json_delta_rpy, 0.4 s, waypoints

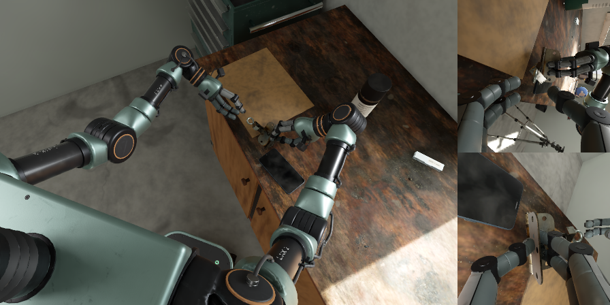R 553 -213 44, -8 69 -72, 15 72 67, 0, tips 0 -6 144, 12 7 147, -12 6 147. L 584 -65 77, -16 -84 -51, -10 -51 86, 34, tips 0 26 146, 12 -25 147, -12 -25 147. Camera 125 -215 829, 38 15 -91, 34 -94 -2

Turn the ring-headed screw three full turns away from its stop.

{"right": {"position": {"x": 0.1, "y": 0.2, "z": -14.0}, "rotation": {"roll": -0.1, "pitch": -0.2, "yaw": 0.1}, "thumb": {"thumb_x": 0.0, "thumb_y": 22.5, "thumb_z": -12.6}, "index": {"index_x": 0.0, "index_y": -25.6, "index_z": -14.9}, "middle": {"middle_x": 0.0, "middle_y": -24.1, "middle_z": -14.2}}, "left": {"position": {"x": -1.2, "y": -2.4, "z": 0.0}, "rotation": {"roll": 0.2, "pitch": 0.2, "yaw": 0.5}, "thumb": {"thumb_x": 0.0, "thumb_y": 0.0, "thumb_z": 0.1}, "index": {"index_x": 0.0, "index_y": 0.2, "index_z": 0.4}, "middle": {"middle_x": 0.0, "middle_y": 0.2, "middle_z": 0.4}}}
